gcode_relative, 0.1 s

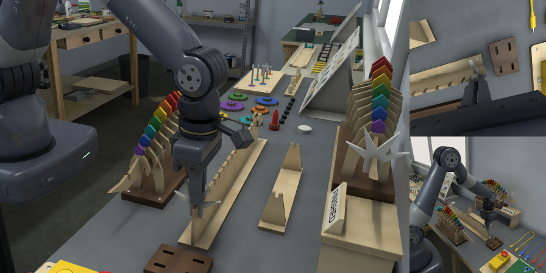R 517 -51 108, 0 0 -100, 0 -100 0, 5. Base. Camera 721 -600 491, -30 86 -42, 94 35 4

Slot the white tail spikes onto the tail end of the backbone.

G91 G1 X-0.4 Y0.1 Z5.6 A0.0 B0.1 C0.0 S0.0
